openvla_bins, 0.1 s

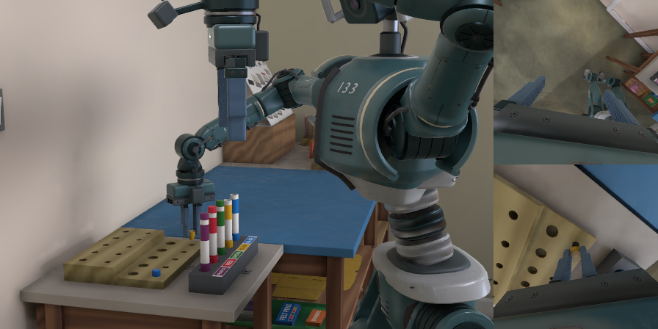R -137 163 1847, 1 98 19, 87 -10 49, 18. L -19 -50 922, 1 98 19, -12 -19 97, 110. Base. Camera 563, -1 -98 -19

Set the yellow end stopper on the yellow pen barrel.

133 112 120 128 128 128 0 128 128 128 128 128 128 255 128 128 128
